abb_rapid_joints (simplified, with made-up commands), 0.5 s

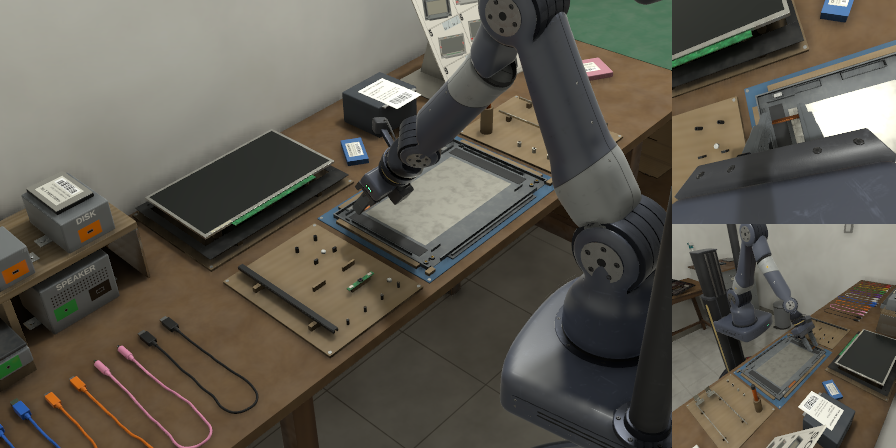R joints 6 35 107 -40 3 43, 554 -57 842, 57 -9 -81, -16 -99 0, 39. Torso joints 440. Camera -263 1010 1816, 51 -61 -60, -80 -60 -7
MoveAbsJ [5.8,35.4,107.1,-40.4,2.6,43.3], v10, fine, tool0;
g_MoveTo 39.0;
Set_torso [439.5];

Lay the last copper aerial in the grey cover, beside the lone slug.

MoveAbsJ [6.9,36.1,105.8,-30.2,3.3,32.4], v100, fine, tool0;
g_MoveTo 34.1;
